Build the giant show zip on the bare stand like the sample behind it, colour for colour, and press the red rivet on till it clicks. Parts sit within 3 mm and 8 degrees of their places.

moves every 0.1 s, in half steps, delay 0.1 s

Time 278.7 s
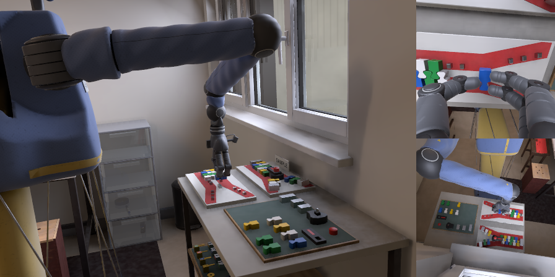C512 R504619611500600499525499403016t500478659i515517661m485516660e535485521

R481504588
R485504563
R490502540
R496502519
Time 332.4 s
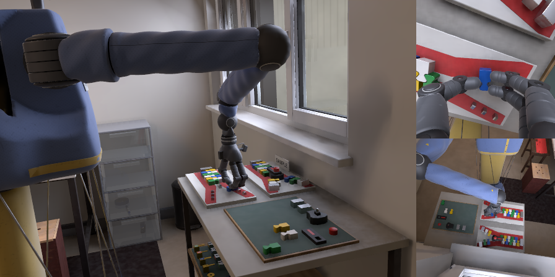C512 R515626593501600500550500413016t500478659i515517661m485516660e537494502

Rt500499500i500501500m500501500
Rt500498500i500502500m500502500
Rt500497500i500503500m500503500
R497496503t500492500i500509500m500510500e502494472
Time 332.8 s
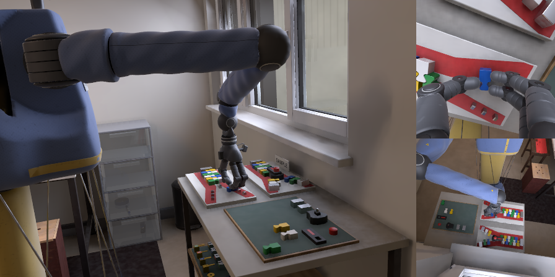C512 R515626593501600500550500413018t500477659i515518661m485517660e537494502

R497492500t500491501i500511500m500513500
R500488489m500510500
R502486472500502500500t500497500
R507488436500504500500i500502499
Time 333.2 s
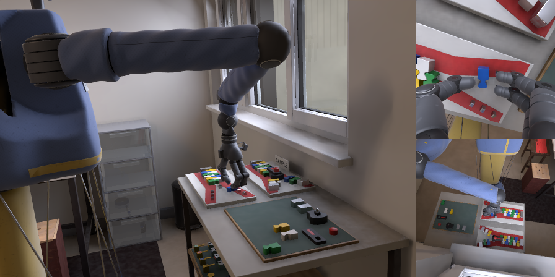C512 R515624592501600500549500413038t500469659i515529661m485529660e537492501

R513490403500506500500
R514494388500508500500e485494355
R513496386500508500500e477494354
R513496386499508501500e470498353
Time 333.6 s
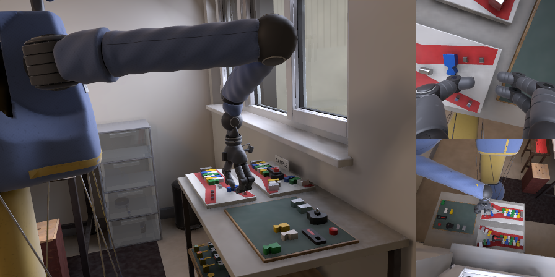C512 R519622570501600501545500411039t500468659i515530660m485530660e536489481

R516494386499508501500e463494354
R514502385497508500500
R516502386497508500500
R516502386499508501500
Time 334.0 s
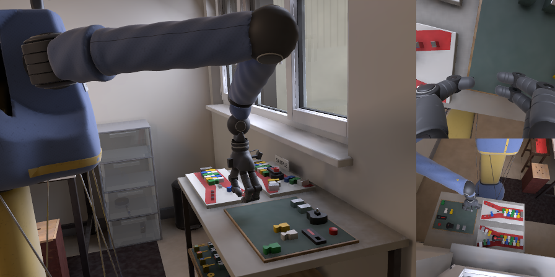C512 R522622545501600500539500408039t500468659i515530660m485530660e530487455

R516500386500506500500e432502355
R514502385499506499500
R514504388497508500500
R514506388499508501500
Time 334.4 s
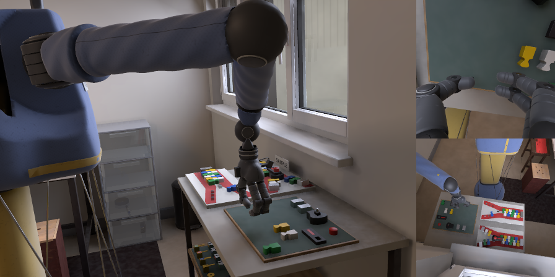C512 R527622519501600500535500406039t500468659i515530660m485530660e518487429

R516506386500508500500e412514383
R516508386499508499500e409510389
R514508390497508500500e411514399
R512506402497508500500e419516417
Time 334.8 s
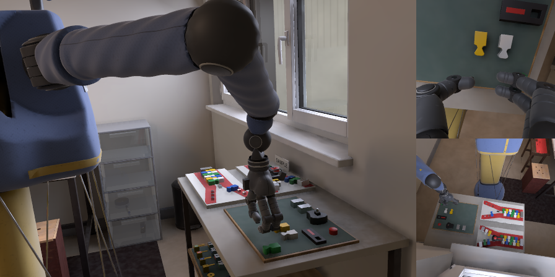C512 R531623493500600500529500404039t500468659i515530660m485530660e502489406

R511508418e430514432
R508506442499504499500
R504502466
R499502486
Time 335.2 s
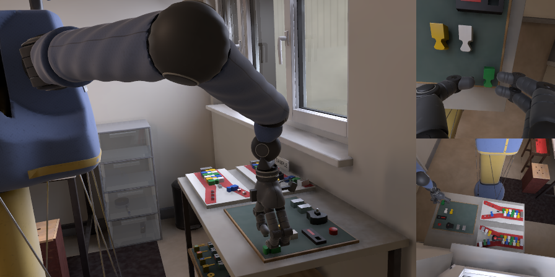C512 R533625476500600500525500403039t500468659i515530660m485530660e490491393

R499500499
hold
hold
hold
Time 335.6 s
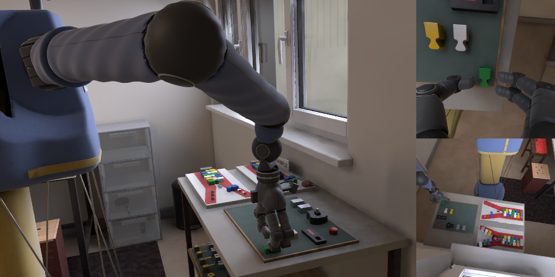C512 R533625475500600499525499403039t500468659i515530660m485530660e488491392

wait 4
R496512504t500506500i500495500m500495500
R496524504500502500500
R497520503t500505500i500495500m500495500
Rt500503500i500495500m500495500
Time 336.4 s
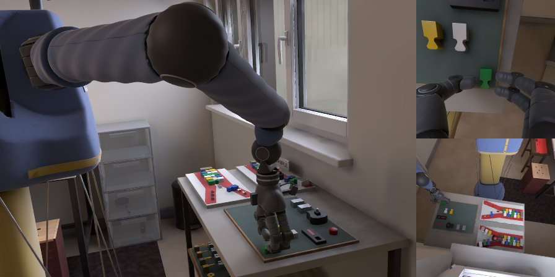C512 R533627476500600499525499403032t500472659i515527660m485526660e489492393

R497500503500500500500i500495500m500495500
Rt500502500i500495501m500495500
Rt500503500i500495501m500495500
Rt500504500i500495500m500495500
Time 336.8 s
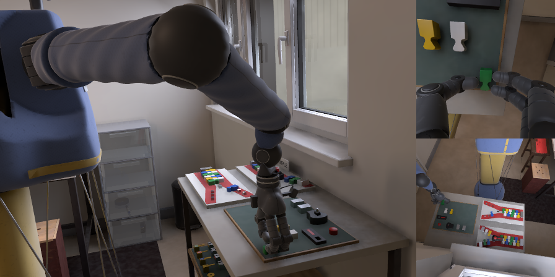C512 R533628476500600499524499403023t500475659i515521660m485521660e490492393

Rt500504500i500494500m500495500
Rt500504500i500494500m500495500
Rt500500499i500499499m500499499
Rt500502498i500498498m500499499
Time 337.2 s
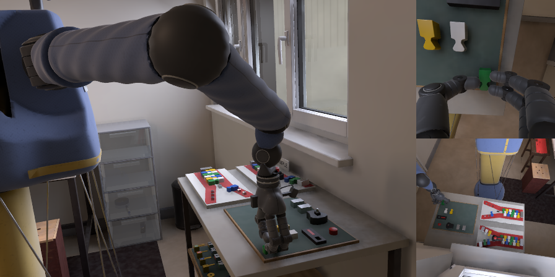C512 R533628476500600499524499403016t500478660i515517661m485516661e490492393

Rt500504497i500497497m500498498
Rt500505497i500496498m500497498
hold
Rt500506497i500495498m500496498
R497498503
R496490510
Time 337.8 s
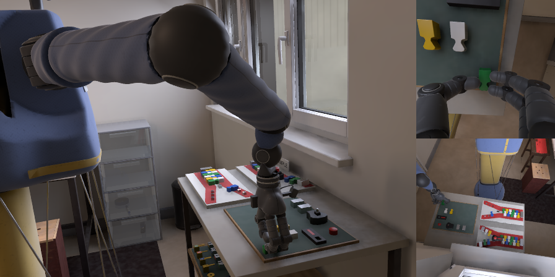C512 R533628476500600499524499403016t500478659i515517660m485516660e490492393

R495484523500498500500
R491480554500496500500
R486482585500494500500
R484484605499492501500
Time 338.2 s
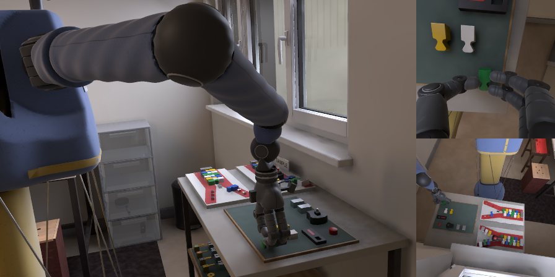C512 R532625481500600500526500403016t500478659i515517660m485516660e493491396

R484486611499492501500
R483488612500492500500
R483490610500494500500e549498562
R483490610501494501500e548496569
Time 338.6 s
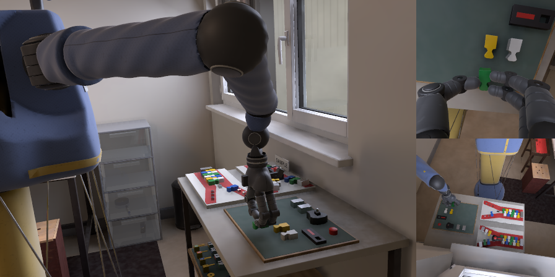C512 R529622505500600499531499405016t500478659i515517660m485516660e508490413

R484492611501492501500e544500568
R486492612500492500500e541504568
R484492614500492500500e540502575
R483494612501492501500e534502575
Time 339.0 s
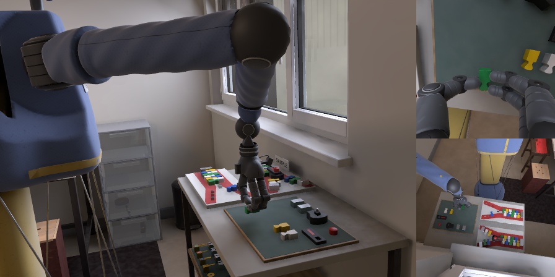C512 R526620529500600499536499407016t500478659i515517660m485516660e522488436

R483496612503492500500
R483498612501492499500
R483496612500492500500
R483498612500492500500e520508578
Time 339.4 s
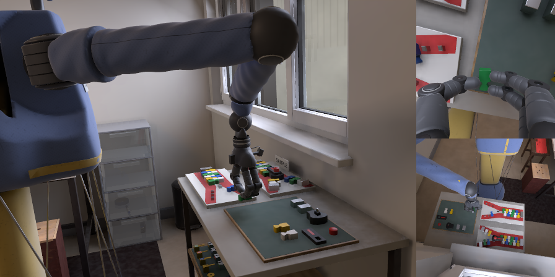C512 R523619554500600499542499409016t500478659i515517660m485516660e532488461

R484500611501494499500e514508579
R485502601501494499500e510510566
R488502584501494501500e505514548
R492498561503496500500e502506518
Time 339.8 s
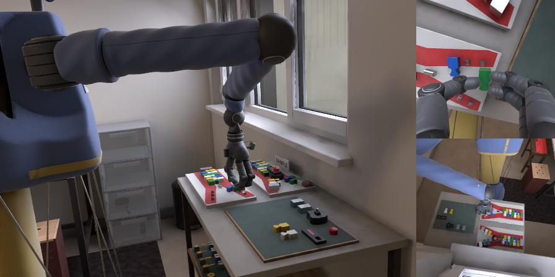C512 R520620577500600499547499412016t500478659i515517660m485516660e536489485

R493504537501498499500
R494502516500498500500
hold
hold
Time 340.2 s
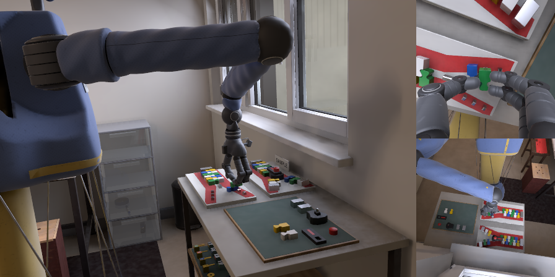C512 R519619587500600499549499413016t500478659i515517660m485516660e537489494

R499502501501500499500
hold
hold
hold
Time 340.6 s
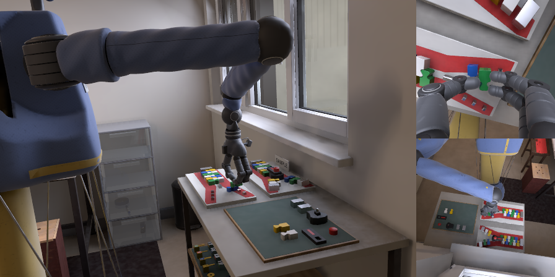C512 R519619587500600500549500413016t500478659i515517660m485516660e537490494

hold
R497500500
hold
R497500500
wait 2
R497502500
R497506500
R500510500500502500500
R500512500501502499500
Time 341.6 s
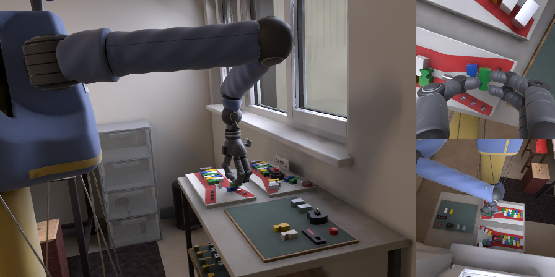C512 R519620586500600500549500413016t500478659i515517660m485516660e537490494

R499512501
R499510501
R499510501
R499510501
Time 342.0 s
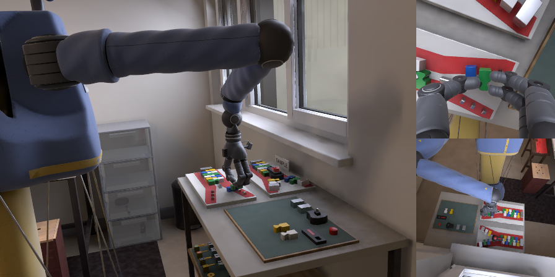C512 R519622586501600501548500413016t500478659i515517660m485516660e537492493

R497510503
R496512502
R497512500
R499508501
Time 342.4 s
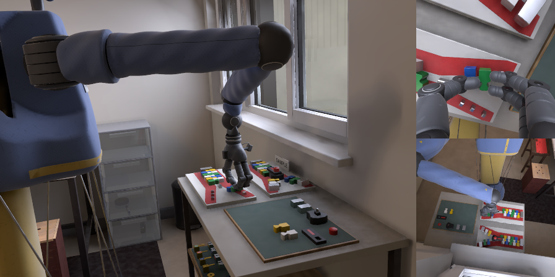C512 R519624586501600501548500413016t500478659i515517660m485516660e537493494

hold
hold
R497502500t500505497m500497499
R497504500t500502499i500498499m500499500
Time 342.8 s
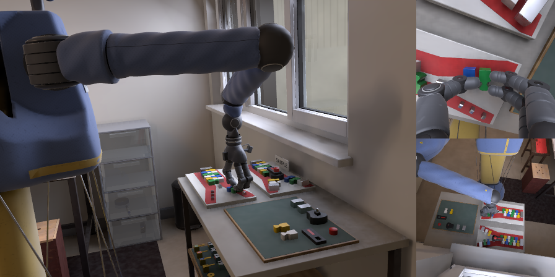C512 R519625586501600501548500412016t500478659i515517660m485516660e537494494

Rt500499500i500501500m500501500
R499500501t500498500i500502500m500502500
R499496501t500496500i500504500m500504500
R499492499t500495500i500505500m500505500
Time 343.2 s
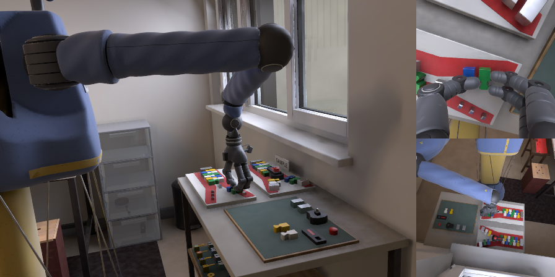C512 R519626586501600501548500412018t500477659i515518660m485517660e537494494

R501488484500502500500t500490500i500512500m500512500
R509486464500504500500t500493500m500511500
R521488430500506500500t500496500
R532492398499508501500e482486366
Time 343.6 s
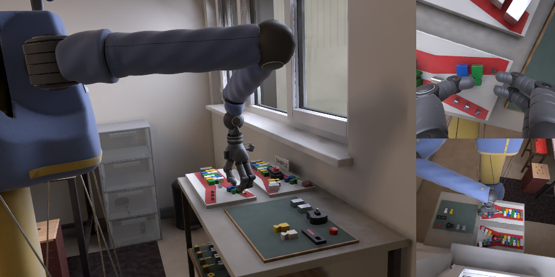C512 R521623580501600501547500412038t500468659i515529661m485528660e536492489

R534494384499510501500t500501500
R535494385500512500500
R534500384499512499500
R535502385497510500500e455500360
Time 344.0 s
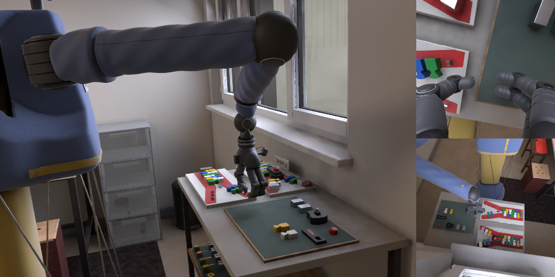C512 R529622555501600501539501408039t500469659i515530661m485530660e532490464

R535504385499510501500e450500372
R537504387499510501500e444502369
R535508385497510500500e442508378
R534510387499510499500e438512385
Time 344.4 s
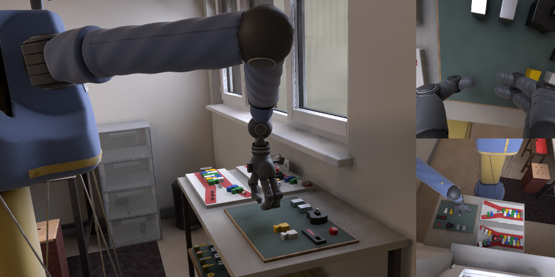C512 R538622529500600500532500405039t500469659i515530661m485530660e524489439

R530510400499510499500e443512403
R525508417499508499500e449512420
R518508443497506500500e464508445
R510506466
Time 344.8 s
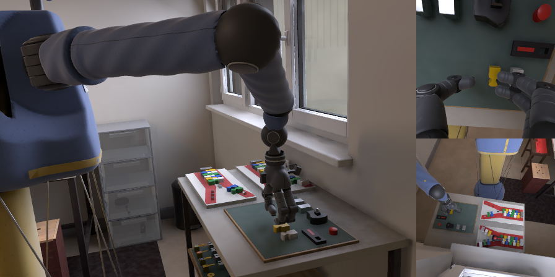C512 R545625508500600500526500403039t500469659i515530661m485530660e514490421

R505502486500502500500
hold
hold
R496498504499500499500
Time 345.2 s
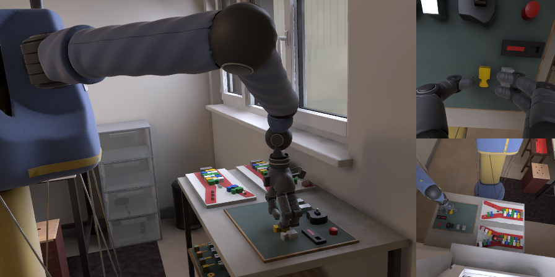C512 R546625504499600500525500403039t500469659i515530661m485530660e511490417

hold
R497500503
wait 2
R497500503
R499500504
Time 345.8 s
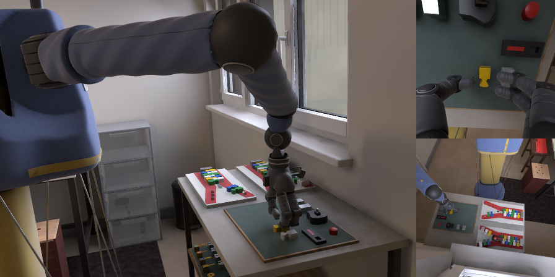C512 R546625505500600499525499403039t500469659i515530661m485530660e512490418

hold
R497500503
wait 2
R496512502t500505500i500494500m500495500
R496522502
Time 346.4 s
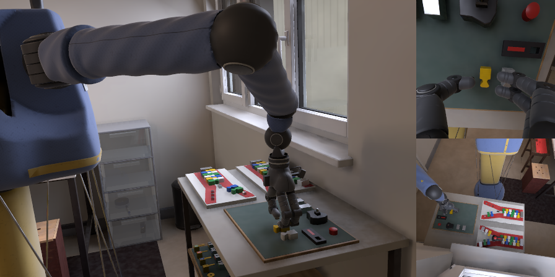C512 R546625505500600499525499403039t500469659i515530661m485530660e512490418

R496518502i500494500m500495500
R497508503t500503500i500494500m500495500
Ri500494500m500495500
Rt500503500i500494500m500495500
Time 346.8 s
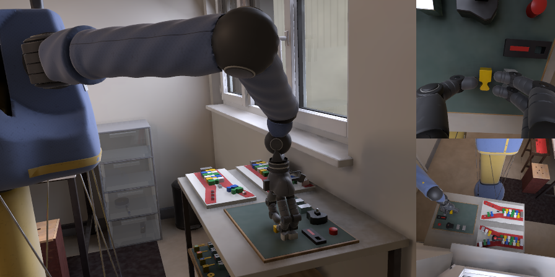C512 R546629505500600499525499403028t500474659i515524661m485524660e512491419

Rt500503500i500494500m500495500
Rt500504500i500494500m500495500
Rt500504500i500494500m500495500
Rt500499500i500499500m500495500
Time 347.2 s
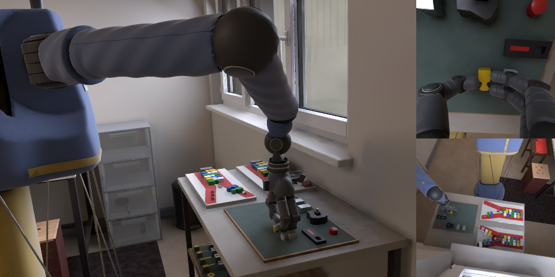C512 R546629505500600499525499403018t500477659i515517661m485518660e512491419

Rt500501499i500498499m500499500
Rt500503498i500497498m500499499
Rt500505498i500497498
Rm500499499
Rt500505498i500495498m500497499
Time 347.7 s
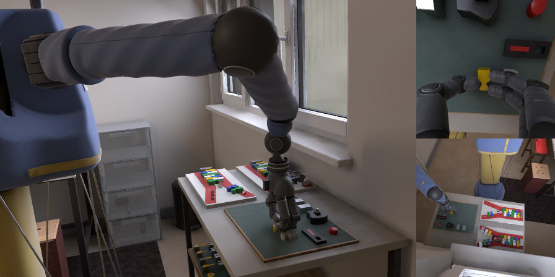C512 R546628505500600499525499403016t500477659i515516661m485516660e512491419

hold
R496500502t500506497m500496498
R495492506500506500500
R491484516500516500500
R479480538500538500500i500494497
R467482556500560500500
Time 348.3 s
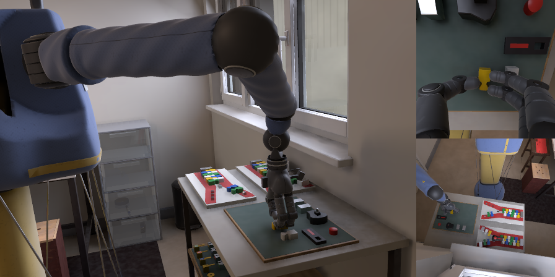C512 R544626507500600500515500401016t500478659i515516661m485515660e512491419

R464486565500572500500
R462490568500576500500
R460492567500576500500e517506526
R460492567501574501500e517504526
